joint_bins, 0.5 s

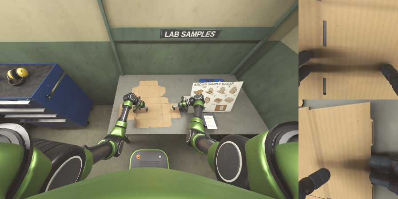R joints 22 16 68 54 -105 70, 522 -265 19, 3 31 -95, 3 -95 -31, 48, tips 0 -31 129, 12 34 133, -12 34 133. L joints -9 9 82 40 -84 98, 517 78 18, 0 0 -100, 2 -100 0, 99, tips 0 56 146, 12 -59 146, -12 -61 146. Torso joints 695. Base. Head 0 58. Camera 100 -3 887, 53 0 -85, 0 -100 0

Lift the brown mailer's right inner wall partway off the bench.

128 128 131 129 127 130 61 128 128 128 128 125 126 128 126 127 128 128 128 128 128 128 200 128 128 128 128 128 128 128 128 128 128 128 128 128 128 128
